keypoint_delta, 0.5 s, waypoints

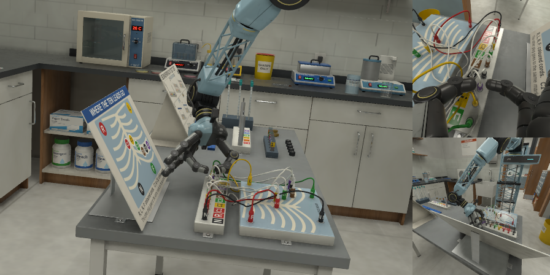R 56 428 1360, 15 63 -76, -98 0 -19, 16, tips 0 -21 158, 30 125 157, 0 18 160, -30 125 157. Camera 1298, 2 24 97, 100 -9 0

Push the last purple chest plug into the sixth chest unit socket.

R500503500490500498510500502t500505500i500500499m500495500r500500499
